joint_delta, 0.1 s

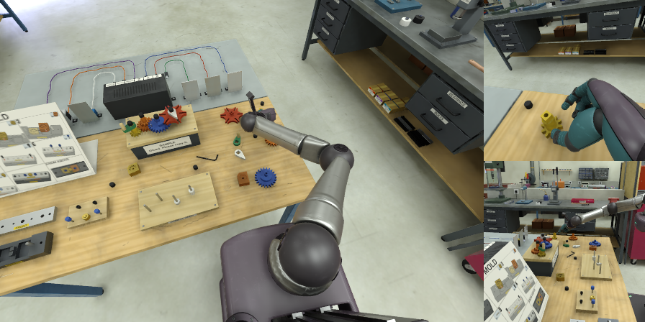R joints 39 109 82 76 16 -77 -26, 748 -90 61, 70 6 -71, 9 -100 1, 22, tips 15 21 125, 15 73 125, 6 43 74, -10 40 66, -22 39 59. Torso joints 765. Base. Camera 12 141 837, 53 -9 -85, -17 -99 0

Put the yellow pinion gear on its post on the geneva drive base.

R458512507420496540497501t500500500i500500500m500500500r500500500l500500499 T499
